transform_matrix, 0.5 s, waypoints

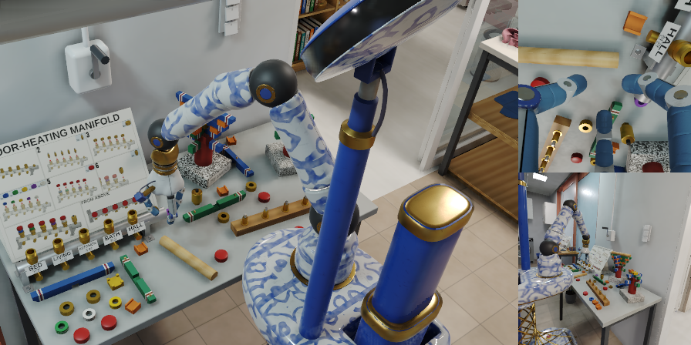R 427 211 875, -1 -1 -100, 97 -24 -1, 41, tips 0 -29 146, 24 14 146, -25 14 147. Base. Camera -528 791 1964, 56 -52 -64, -62 -78 9
matrix: 0.243 0.970 -0.012 0.427 0.970 -0.243 -0.010 0.211 -0.013 -0.009 -1.000 0.875; gripper: 0.041; thumb: 0.000 -0.029 0.146; index: 0.024 0.014 0.146; middle: -0.025 0.014 0.147
base: 0.000 0.000 0.000

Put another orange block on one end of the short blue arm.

matrix: 0.030 0.999 -0.013 0.440 1.000 -0.030 0.004 0.273 0.004 -0.013 -1.000 0.792; thumb: 0.000 -0.028 0.146; index: 0.025 0.014 0.146; middle: -0.025 0.014 0.146
